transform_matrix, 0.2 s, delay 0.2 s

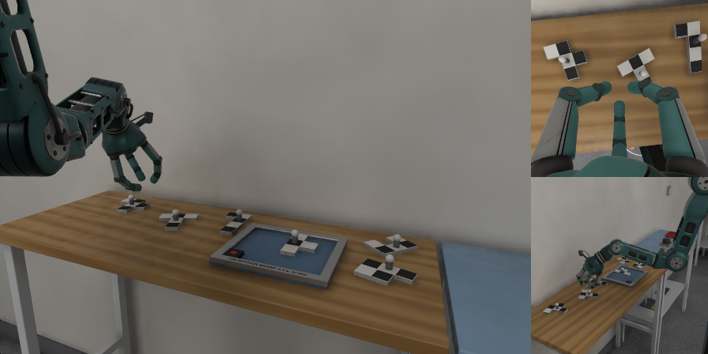R 551 0 114, 36 -22 -91, -81 -55 -19, 29, tips 0 -23 153, 20 12 152, -20 11 152. Camera -274 -293 328, 97 0 -24, 0 -100 1
matrix: 0.457 -0.813 0.362 0.551 -0.807 -0.550 -0.216 0.000 0.375 -0.193 -0.907 0.114; gripper: 0.029; thumb: 0.000 -0.023 0.153; index: 0.020 0.012 0.152; middle: -0.020 0.011 0.152

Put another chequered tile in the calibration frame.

matrix: 0.437 -0.822 0.364 0.551 -0.820 -0.531 -0.215 -0.097 0.370 -0.205 -0.906 0.107; thumb: 0.000 -0.023 0.152
